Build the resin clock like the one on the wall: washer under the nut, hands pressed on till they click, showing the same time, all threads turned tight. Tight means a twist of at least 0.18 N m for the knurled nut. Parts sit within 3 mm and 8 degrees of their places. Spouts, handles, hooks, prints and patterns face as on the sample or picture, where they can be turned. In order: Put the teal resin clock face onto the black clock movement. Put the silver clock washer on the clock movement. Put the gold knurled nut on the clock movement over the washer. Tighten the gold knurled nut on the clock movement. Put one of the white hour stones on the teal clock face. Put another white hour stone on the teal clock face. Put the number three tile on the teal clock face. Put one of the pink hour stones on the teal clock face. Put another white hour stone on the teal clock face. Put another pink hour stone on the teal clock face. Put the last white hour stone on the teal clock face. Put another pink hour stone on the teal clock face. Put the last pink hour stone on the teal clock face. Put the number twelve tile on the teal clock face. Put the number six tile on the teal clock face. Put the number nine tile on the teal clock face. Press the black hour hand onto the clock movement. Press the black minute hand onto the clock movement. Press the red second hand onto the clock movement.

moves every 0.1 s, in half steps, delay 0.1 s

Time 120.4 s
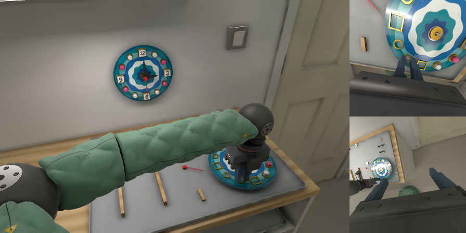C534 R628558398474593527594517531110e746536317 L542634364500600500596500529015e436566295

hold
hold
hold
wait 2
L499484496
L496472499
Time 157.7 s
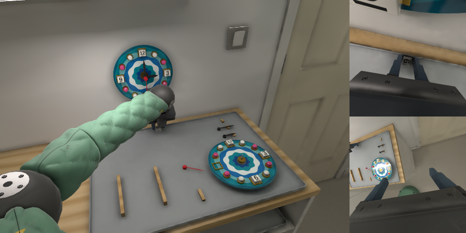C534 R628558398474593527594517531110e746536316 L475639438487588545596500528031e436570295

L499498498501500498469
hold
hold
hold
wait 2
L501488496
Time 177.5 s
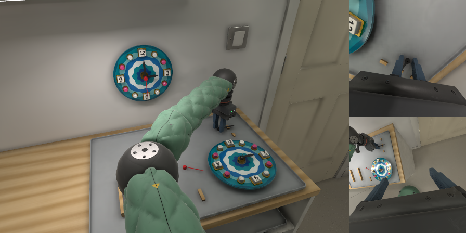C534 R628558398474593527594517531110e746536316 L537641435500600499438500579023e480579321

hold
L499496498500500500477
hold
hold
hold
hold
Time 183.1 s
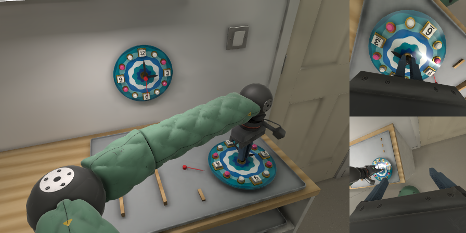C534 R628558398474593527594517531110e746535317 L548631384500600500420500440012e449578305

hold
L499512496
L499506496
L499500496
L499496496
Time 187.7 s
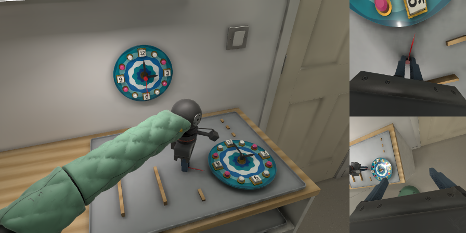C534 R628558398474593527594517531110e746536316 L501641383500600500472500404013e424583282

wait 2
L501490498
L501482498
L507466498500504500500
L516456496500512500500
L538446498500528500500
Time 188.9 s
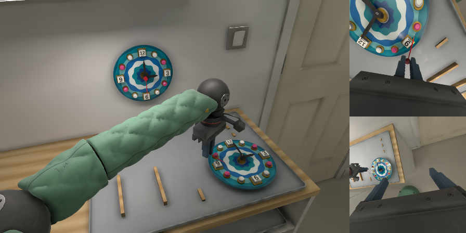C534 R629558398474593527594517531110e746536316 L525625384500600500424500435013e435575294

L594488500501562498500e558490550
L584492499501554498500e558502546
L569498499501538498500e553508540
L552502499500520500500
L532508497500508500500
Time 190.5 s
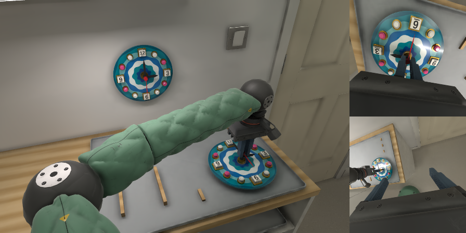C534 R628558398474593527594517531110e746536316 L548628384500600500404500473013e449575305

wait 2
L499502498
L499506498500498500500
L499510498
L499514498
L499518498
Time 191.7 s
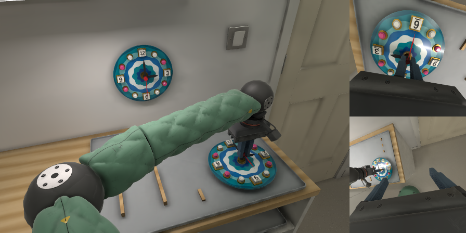C534 R628558398474593527594517531110e746535317 L548628384500600501404500472013e449575305

L499510496
L499506496
L499502496
L499498496
L499496496
L499494496
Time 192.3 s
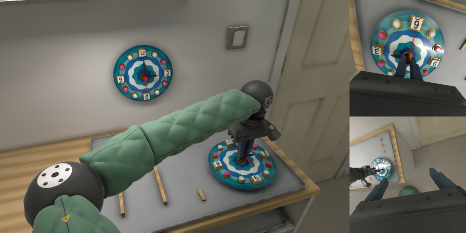C534 R628558398474593527594517531110e746536316 L548628384500600500404500472013e449575305

L499494498500500500510
hold
hold
hold
hold
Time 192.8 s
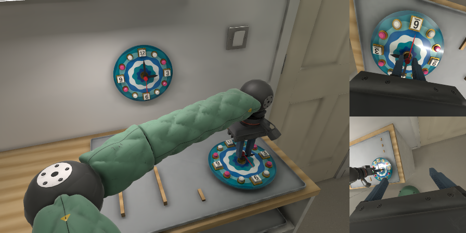C534 R628558398474593527594517531110e746536316 L548628384500600500404500472023e449575305

hold
L499494496
L499490496
L499484498
L501482498
L500486500
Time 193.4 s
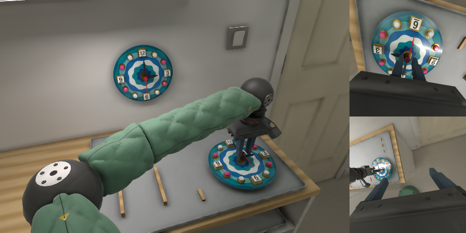C534 R628558398474593527594517531110e746536316 L548626384500600500404500472023e449574305

L498494501
L498498501
hold
hold
L499496498501500498477
hold
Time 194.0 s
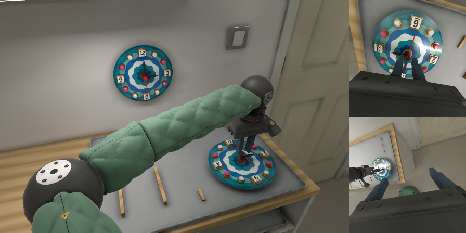C534 R628558398474593527594517531110e746536316 L548625385500600500404500472023e449573305

hold
hold
hold
L501500496
L501502496
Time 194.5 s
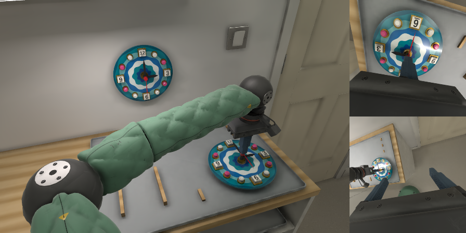C534 R628558398474593527594517531110e746536316 L547625385500600500404500472000e449574305

L499506498
L499508498
L499510498
L499516498
L499520498
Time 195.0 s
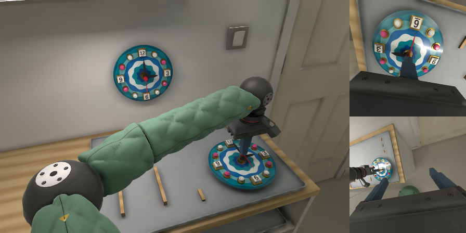C534 R628558398474593528594517531110e746536317 L548626385501600500404501472000e449574305

L499524498499500502500
L499526498
hold
hold
hold
hold
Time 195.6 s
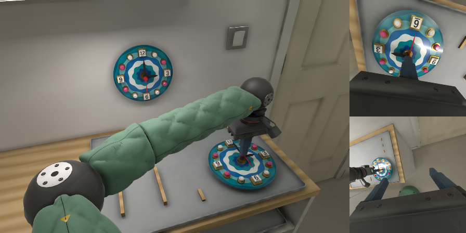C534 R628558398474593527594517531110e746535317 L548626385500600500404500472000e449574305

L499520498
L499514498
L499508498
L499502498
L499496498
L499492498
L499490498
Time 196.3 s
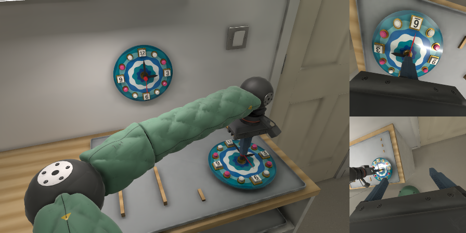C534 R628558398474593527594517531110e746536316 L548626385500600500404500472000e449574305

hold
hold
hold
L499488498
L499474498
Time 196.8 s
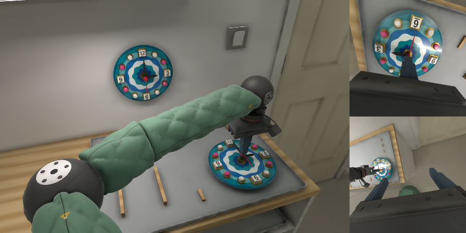C534 R628558398474593527594517531110e746536316 L548625385500600500404500472000e449574305

L498448501
L496430507
L491416524
L488414542500500500540
L486426550500500500540
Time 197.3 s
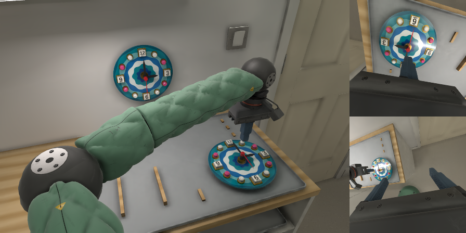C534 R628558398474593527594517531110e746536316 L547611388500600500404500472000e450566306

L484438547500500500540
L489456532501500498540
L493472517502500499540
L496486505502500501540
L498494499500500500531
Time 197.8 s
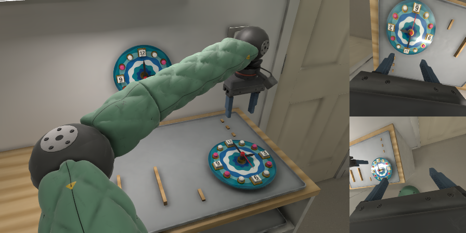C534 R628558398474593527594517531110e746536316 L544597399501600500404501472079e455558309

L499498498500500500500
hold
hold
hold
hold
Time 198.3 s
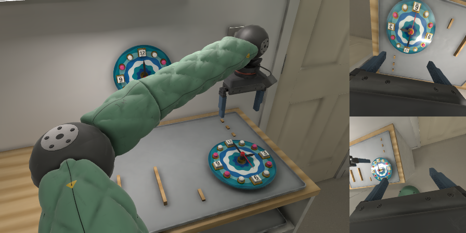C534 R628558398474593527594517531110e746536316 L543597399500600500404500472110e455558309

hold
hold
hold
hold
hold
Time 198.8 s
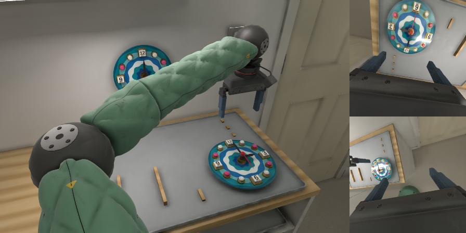C534 R628558398474593527594517531110e746536316 L543597399500600500404500472110e455558309

done
